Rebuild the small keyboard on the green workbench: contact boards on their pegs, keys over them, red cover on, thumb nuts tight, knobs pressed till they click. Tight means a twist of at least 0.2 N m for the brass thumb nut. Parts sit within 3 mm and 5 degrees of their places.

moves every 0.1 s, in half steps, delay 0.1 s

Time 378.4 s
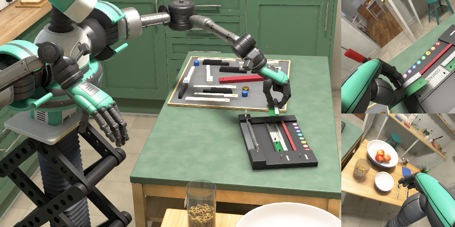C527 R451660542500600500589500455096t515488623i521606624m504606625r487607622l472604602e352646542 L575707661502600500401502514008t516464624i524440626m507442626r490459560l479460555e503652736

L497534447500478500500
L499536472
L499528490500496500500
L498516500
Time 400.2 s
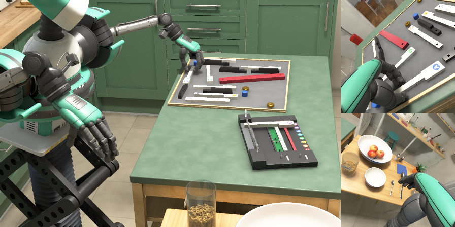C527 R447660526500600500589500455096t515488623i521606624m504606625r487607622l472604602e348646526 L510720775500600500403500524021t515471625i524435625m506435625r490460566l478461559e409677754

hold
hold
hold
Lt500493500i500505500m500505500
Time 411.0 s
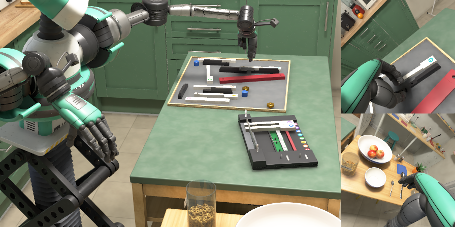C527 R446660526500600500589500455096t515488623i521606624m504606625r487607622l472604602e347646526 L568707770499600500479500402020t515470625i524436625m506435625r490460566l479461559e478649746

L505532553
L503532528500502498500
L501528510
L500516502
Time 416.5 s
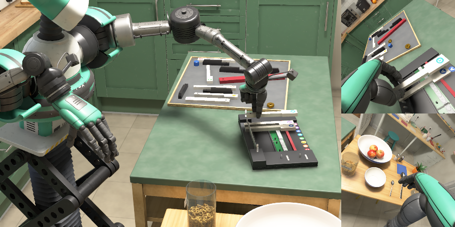C527 R447660526500600500589500455096t515488623i521606624m504606625r487607622l472604602e348646526 L558707647502600504500504400007t515463624i523441625m506441625r490457556l478458551e505644686

L498528474e499516470
L499522492500500498500
hold
L500502500
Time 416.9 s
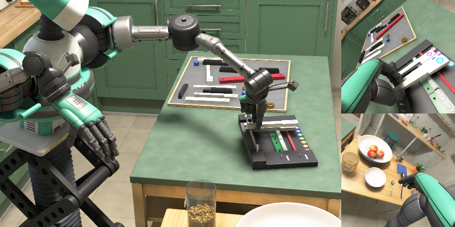C527 R447660526500600500589500455096t515488623i521606624m504606625r487607622l472604602e348646526 L558712642502600504500504400007t515463624i523441625m506441625r490457556l478458551e504647678

hold
hold
L502502500499500506500
L502508500499500512500
L502510500499502512500
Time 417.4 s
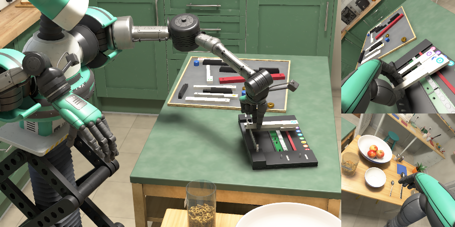C527 R447660526500600500589500455096t515488623i521606624m504606625r487607622l472604602e348646526 L558712642501600503500503400007t515463624i523441625m506441625r490457556l478458551e504648678

L502510500499502508500
L500512500500500504500
L500514500
L500512502500496498500
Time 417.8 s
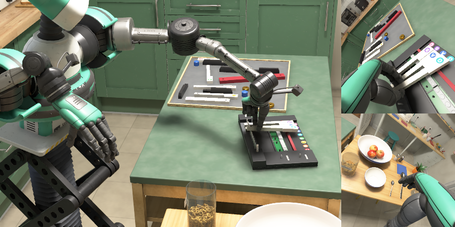C527 R447660526500600500589500455096t515488623i521606624m504606625r487607622l472604602e348646526 L558715642494600503499503400007t515463624i523441625m506441625r490457556l478458551e504650675

L500508502500492498500
hold
hold
hold
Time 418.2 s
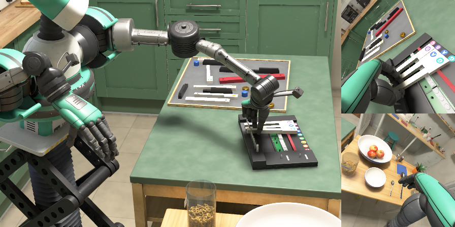C527 R447660526500600500589500455096t515488623i521606624m504606625r487607622l472604602e348646526 L558717642495600503503503400007t515463624i523441625m506441625r490457556l478458551e504651674

Lt500492498i500504499m500504498
Lt500499500i500501500m500501500
Lt500501500i500499500m500499500
Lt500501500i500498500m500498500
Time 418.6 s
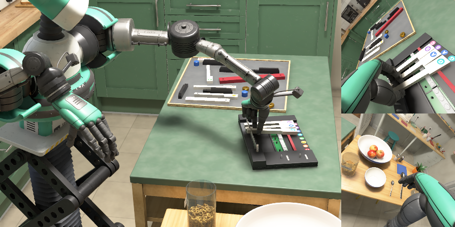C527 R447660526500600500589500455096t515488623i521606624m504606625r487607622l472604602e348646526 L558717642495600503503503400009t514465625i524440625m506440625r490457556l478458551e504651674

Lt500502500i500497500m500497500
hold
Li500499500
Lt500502500r500502504l500502504
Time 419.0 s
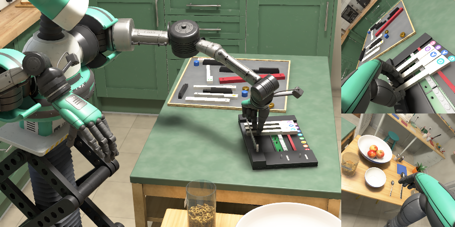C527 R447660526500600500589500455096t515488623i521606624m504606625r487607622l472604602e348646526 L558717642495600503503503400014t514467625i523438625m506438625r490457556l478458551e504651674

Lt501502500r500501504l500501503
Lr500502507l501502506
hold
Lr500500504l500500503
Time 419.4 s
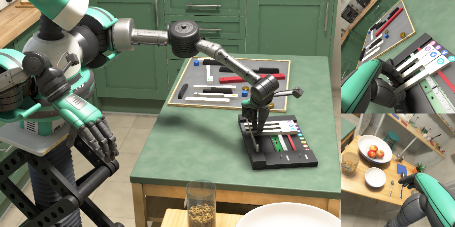C527 R447660526500600500589500455096t515488623i521606624m504606625r487607622l472604602e348646526 L558717642495600503503503400016t515469625i523438625m506437625r490459561l478460555e504651674

Lr500500502l500500502
Lr500500502l500500502
hold
L500488500r500500502
L500470502r500501501
L497454516500506500500t500503500i500497500m500498500
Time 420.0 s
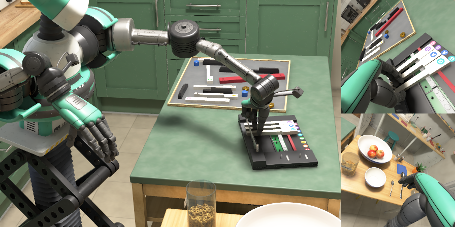C527 R447660526500600500589500455096t515488623i521606624m504606625r487607622l472604602e348646526 L558716642495600503503503400016t515469625i523438625m506437625r490459565l478460559e504651674

L490444543500516500500e506442569
L483454575500526500500t500502500m500498500e503436605
L476476604500534500500
L473494616500538500500
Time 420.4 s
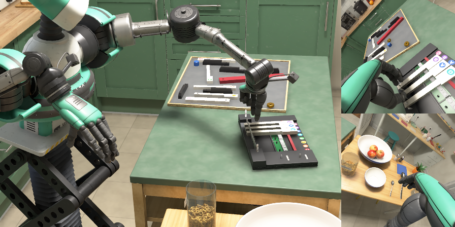C527 R447660526500600500589500455096t515488623i521606624m504606625r487607622l472604602e348646526 L556706653496600503489503401021t515471625i523435625m506435626r490460566l478460559e504639696

L471498618500540500500
L471500618500542500500
L471500618500542500500
L469500618500542500500
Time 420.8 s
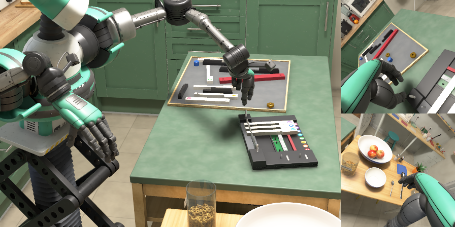C527 R447660526500600500589500455096t515488623i521606624m504606625r487607622l472604602e348646526 L551705675498600504463503407021t515471625i523435625m506435626r490460566l478460559e498639719

L471500618500540500500
L471500620500540500500
L471500620500540500500
L471500620500540500500
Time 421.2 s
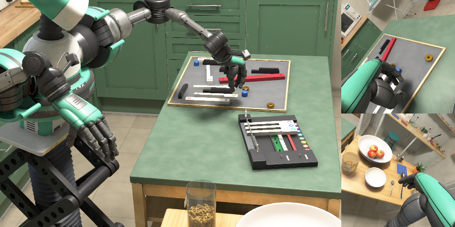C527 R447660526500600500589500455096t515488623i521606624m504606625r487607622l472604602e347646526 L545705700499600503437502423021t515471625i523435625m506435626r490460566l478460559e477648747

L471500620500540500500
L471500620500542500500e358574535
L471500622500542500500e370562516
L471502620500542500500e385546504
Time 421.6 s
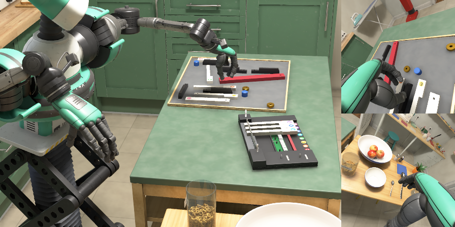C527 R447660526500600500589500455096t515488623i521606624m504606625r487607622l472604602e348646526 L539705725500600502416501445021t515471625i523435625m506435626r490460566l478460559e448664760

L471502620500540500500e404528497
L471502620500540500500e422520493
L471502620500542500500e445518491
L472506612500540500500e467512493
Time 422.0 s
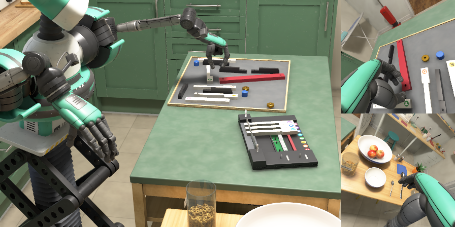C527 R447660526500600500589500455096t515488623i521606624m504606625r487607622l472604602e348646526 L533706750500600501404501472021t515471625i523435625m506435626r490460566l478460559e427671759

L475514602500536500500e484506497
L480522585500530500500e498506498
L486528565500524500500e504506498
L490534543500516500500e506508499
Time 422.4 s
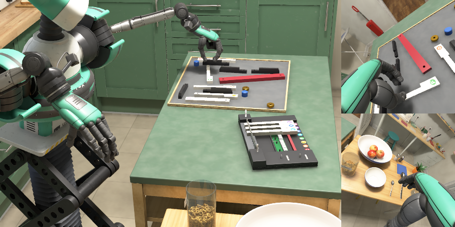C527 R447660526500600500589500455096t515488623i521606624m504606625r487607622l472604602e348646526 L528708772500600500400500499021t515471625i523435625m506435626r490460566l478460559e422673758

L494534522e502508498
L497524506502502500500e500506498
hold
hold
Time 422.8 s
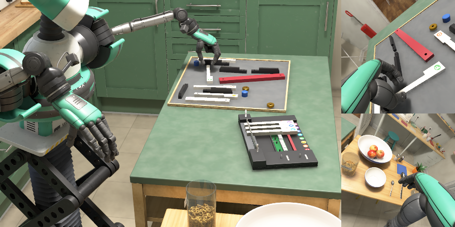C527 R447660526500600500589500455096t515488623i521606624m504606625r487607622l472604602e348646526 L527715778500600500400500506021t515471625i523435625m506435626r490460566l478460559e423675758

L500500500
hold
L500506498
L501518494498500502500
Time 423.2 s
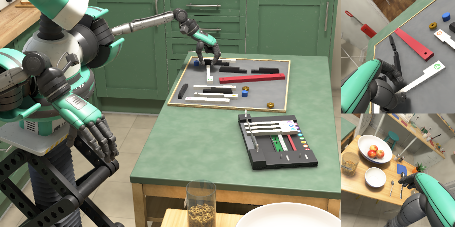C527 R447660526500600500589500455096t515488623i521606624m504606625r487607622l472604602e347646526 L527715778500600501400500506021t515471625i523435625m506435626r490460566l478460559e423675758

L501526494
L502524498500500500500
L500522500
L500516500
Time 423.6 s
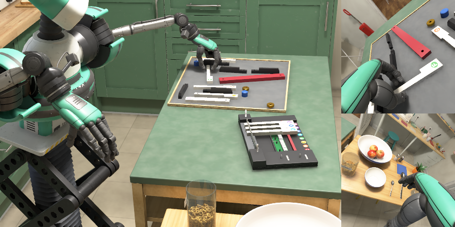C527 R447660526500600500589500455096t515488623i521606624m504606625r487607622l472604602e347646526 L527720777500600500400500506021t515471625i523435625m506435626r490460566l478460559e423675758

L500510500
hold
hold
Lt500496500i500503500m500503500
Lt500494500i500505500m500506500
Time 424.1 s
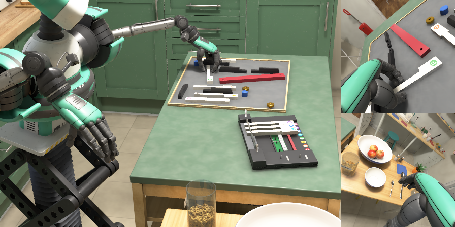C527 R447660526500600500589500455096t515488623i521606624m504606625r487607622l472604602e347646526 L527722777500600500400500506021t515471625i523435625m506435626r490460566l478460559e423676757

Lt500494500
Lt500495500i500505500m500506500
Lt500495500i500505500m500506500
Lt500500499i500505500m500501500
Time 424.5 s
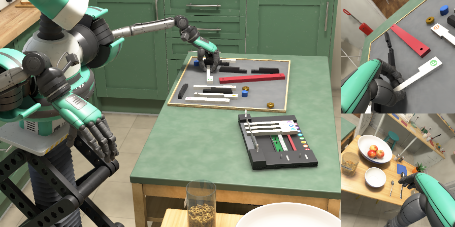C527 R447660526500600500589500455096t515488623i521606624m504606625r487607622l472604602e347646526 L527722777500600500400500506011t515466625i524440625m506440626r490460566l478460559e423676757

Lt500495498i500502499m500503498
Lt501488496i499504498m499505497r500499498l501500499
Lt502481494i499505497m499508496r500500497l501500497
Lt502480493i499507497m499509496
